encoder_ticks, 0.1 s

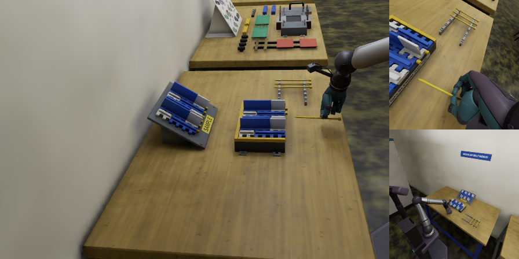R joints -74 34 -80 115 23 49 81, 466 27 38, 22 34 -92, 0 -94 -35, 0, tips 18 36 106, 20 51 108, 6 44 68, -10 41 60, -21 40 54. Torso joints 531. Base. Camera 595 1514 766, 20 -87 -45, -98 -18 -8
1211,2438,1134,3353,2306,2606,2973,0,18,36,106,20,51,108,6,44,68,-10,41,60,-21,40,54,531,0,0,2048

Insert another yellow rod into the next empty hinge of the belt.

1232,2445,1148,3337,2308,2620,2970,0,18,39,105,20,48,106,6,44,68,-10,41,60,-21,40,55,531,0,0,2048
